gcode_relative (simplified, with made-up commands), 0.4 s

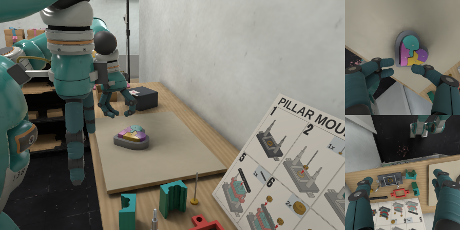R 330 -290 230, 0 0 -100, 0 100 0, 126, tips 0 -75 146, 12 74 147, -12 74 147. L 413 120 104, 17 -14 -97, 76 -61 22, 33, tips 0 26 130, 12 -23 131, -12 -24 131. Base. Camera 375 -671 437, 24 89 -38, 97 -24 5

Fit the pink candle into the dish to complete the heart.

T2 G91 G1 X-50.9 Y47.2 Z35.7 A6.7 B8.2 C0.5 S32.6
T2 M100 (middle) 0.0 0.6 -0.9
